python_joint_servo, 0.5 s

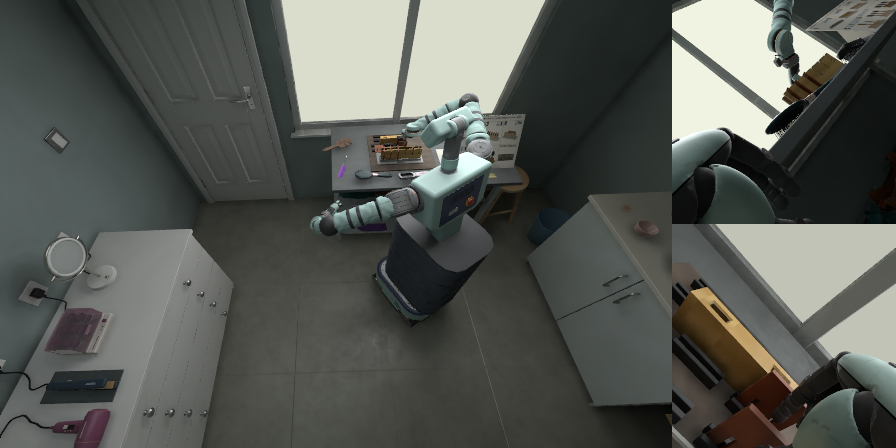R joints 108 63 -115 106 -151 75 -86, 586 -265 839, 6 -4 -100, 85 -51 7, 12, tips 13 22 105, 13 57 106, 5 37 63. L joints 43 71 -80 76 -137 -67 -134, 463 295 706, 35 -60 -71, -24 68 -69, 18, tips 13 -24 105, 18 -55 105, 3 -55 106. Torso joints 180. Base. Camera -398 812 1996, 49 -28 -82, -54 -84 -4
right.servo_j([1.877, 1.100, -2.008, 1.851, -2.631, 1.315, -1.501])
right.gripper.move(0.012)
right.move_thumb(0.013, 0.022, 0.105)
right.move_index(0.013, 0.057, 0.106)
right.move_middle(0.005, 0.037, 0.063)
left.servo_j([0.750, 1.241, -1.397, 1.327, -2.391, -1.173, -2.343])
left.gripper.move(0.018)
left.move_thumb(0.013, -0.024, 0.105)
left.move_index(0.018, -0.055, 0.105)
left.move_middle(0.003, -0.055, 0.106)
torso.move(0.180)
base.move(0.000, 0.000, 0.000)

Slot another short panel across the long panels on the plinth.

right.servo_j([1.875, 1.098, -2.008, 1.849, -2.633, 1.315, -1.499])
right.gripper.move(0.005)
right.move_thumb(0.013, 0.027, 0.105)
right.move_index(0.013, 0.051, 0.106)
